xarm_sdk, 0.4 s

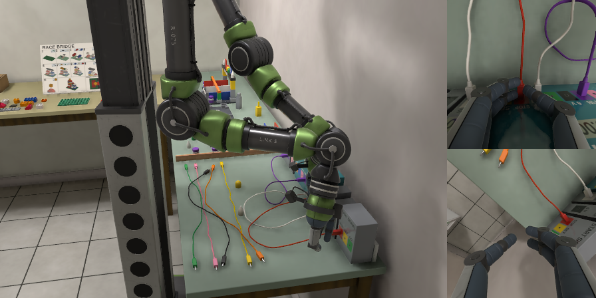R 380 -329 901, 12 21 -97, 49 84 24, 15, tips 0 -17 146, 12 15 147, -12 16 146. L 421 -39 838, -5 9 -100, -7 99 9, 4, tips 0 10 144, 12 -10 146, -12 -11 146. Base. Camera 168 -1070 1508, -1 90 -44, 100 1 -2
right.set_servo_cartesian([379.7, -329.5, 900.7, 166.3, -0.3, 149.6])
right.set_gripper_position(103)
right.move_thumb(0.0, -16.8, 145.5)
right.move_index(11.5, 15.3, 146.5)
right.move_middle(-11.5, 16.0, 146.4)
left.set_servo_cartesian([421.0, -39.2, 837.9, 174.9, -2.3, -175.5])
left.set_gripper_position(28)
left.move_thumb(0.0, 10.4, 143.9)
left.move_index(11.5, -10.3, 146.4)
left.move_middle(-11.5, -11.5, 146.4)
base.move(0.0, 0.0, 0.0)

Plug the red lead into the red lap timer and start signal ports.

right.set_servo_cartesian([379.5, -329.5, 900.8, 166.2, -0.2, 149.6])
right.set_gripper_position(108)
right.move_thumb(0.0, -17.0, 145.6)
right.move_index(11.5, 16.2, 146.6)
right.move_middle(-11.5, 15.6, 146.5)
left.set_servo_cartesian([419.1, -39.2, 839.1, 175.0, -2.9, -175.1])
left.set_gripper_position(0)
left.move_thumb(0.0, -2.7, 137.6)
left.move_index(11.5, 3.0, 140.6)
left.move_middle(-11.5, 1.7, 140.5)
base.move(-0.5, -0.1, 0.0)
